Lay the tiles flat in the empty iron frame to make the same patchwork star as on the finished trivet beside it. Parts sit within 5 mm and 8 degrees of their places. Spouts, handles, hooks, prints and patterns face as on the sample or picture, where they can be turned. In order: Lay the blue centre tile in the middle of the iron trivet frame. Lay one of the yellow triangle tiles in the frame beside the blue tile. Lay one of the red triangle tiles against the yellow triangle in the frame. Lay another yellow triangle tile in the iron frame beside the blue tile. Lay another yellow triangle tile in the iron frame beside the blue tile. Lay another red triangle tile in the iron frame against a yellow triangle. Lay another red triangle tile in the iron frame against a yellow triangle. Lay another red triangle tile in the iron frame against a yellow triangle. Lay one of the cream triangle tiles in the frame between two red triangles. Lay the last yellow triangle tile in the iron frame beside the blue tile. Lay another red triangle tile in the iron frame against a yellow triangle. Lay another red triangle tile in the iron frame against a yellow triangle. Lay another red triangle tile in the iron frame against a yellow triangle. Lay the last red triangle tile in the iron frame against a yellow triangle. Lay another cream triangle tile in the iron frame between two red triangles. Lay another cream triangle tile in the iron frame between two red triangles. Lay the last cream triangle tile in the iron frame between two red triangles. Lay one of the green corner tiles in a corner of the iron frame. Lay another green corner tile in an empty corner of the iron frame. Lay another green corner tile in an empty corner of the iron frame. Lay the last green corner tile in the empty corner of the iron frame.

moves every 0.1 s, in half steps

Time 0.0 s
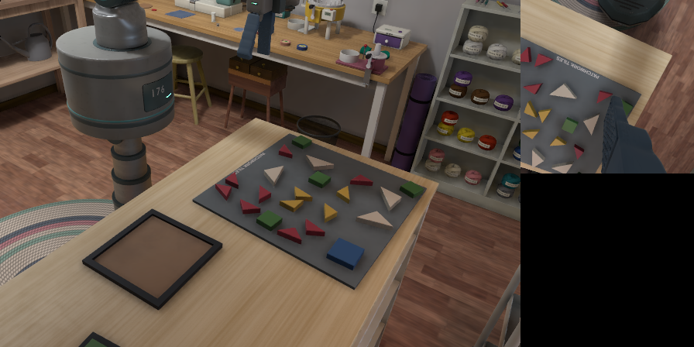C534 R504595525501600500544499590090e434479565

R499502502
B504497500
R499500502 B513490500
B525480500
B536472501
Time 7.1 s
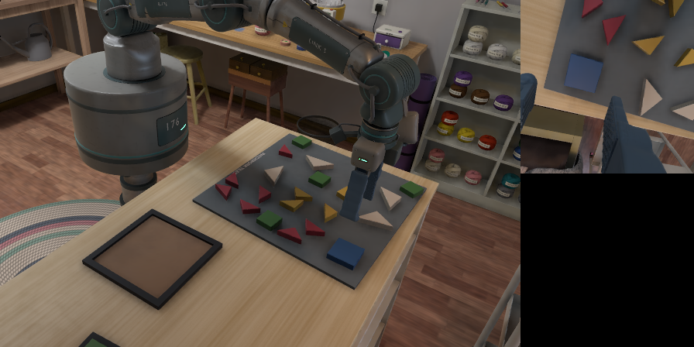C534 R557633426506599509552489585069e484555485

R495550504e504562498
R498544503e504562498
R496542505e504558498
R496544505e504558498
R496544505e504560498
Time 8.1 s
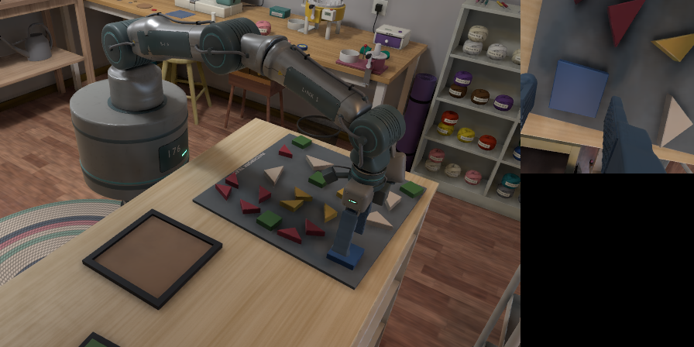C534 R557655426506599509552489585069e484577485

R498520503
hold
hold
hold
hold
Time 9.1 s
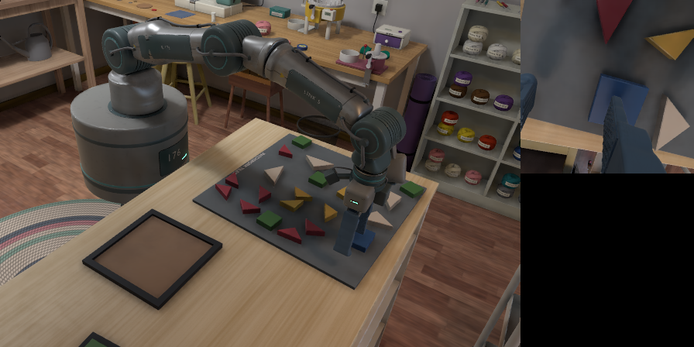C534 R559656429506599509552489585069e485579487

R529504553
R527504549
R519502536
R508500520
R500500510
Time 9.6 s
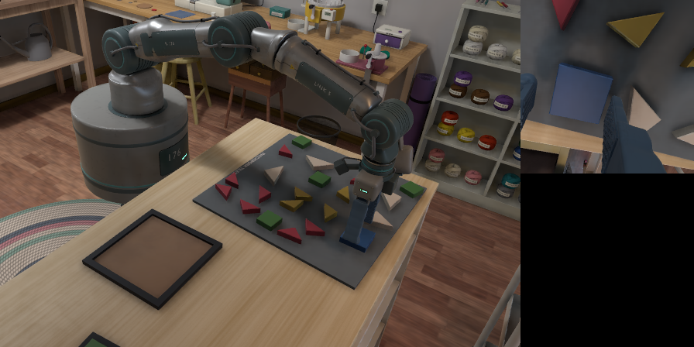C534 R565657439506599509552490585069e488576492

hold
hold
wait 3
R497502500
hold
hold
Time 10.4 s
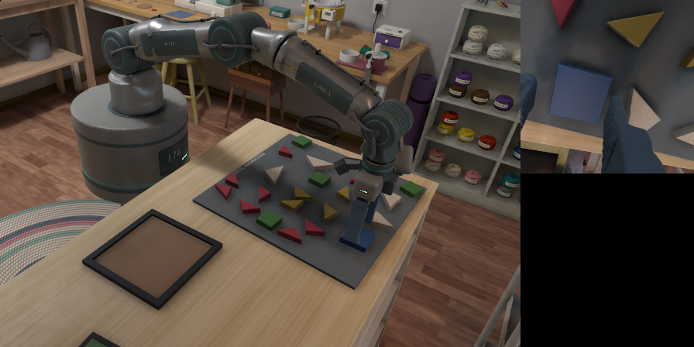C534 R565657439506599509552489585069e488576492

hold
R500510503
R500522503
R499530504
R499528504
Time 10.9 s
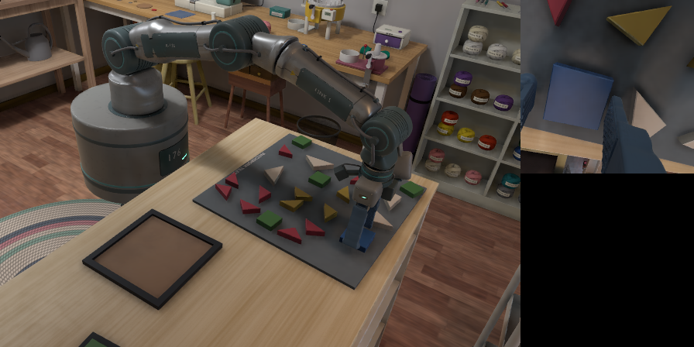C534 R566661439506599509552489585069e489578492

R498520503
R496512502
hold
hold
hold
R499502502500500500487
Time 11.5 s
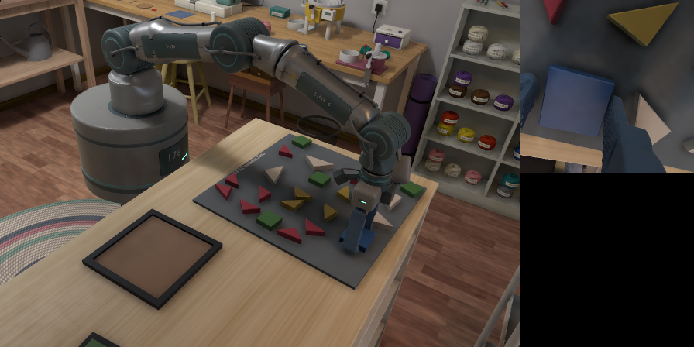C534 R566663439506599509552489585069e489579491

hold
R496502502
hold
hold
hold
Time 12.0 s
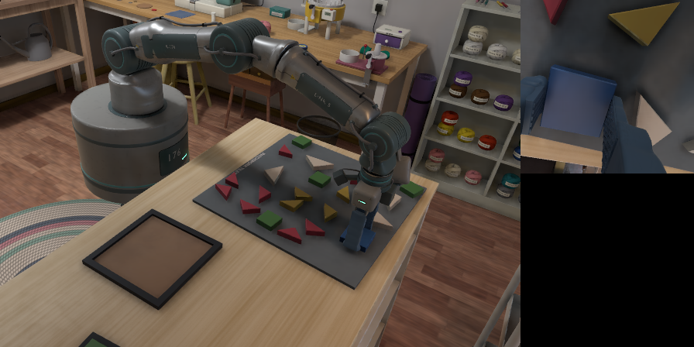C534 R566663439506599509552489585059e489579491

hold
R498500503
R498494503498500499496
R498482503
R493468503
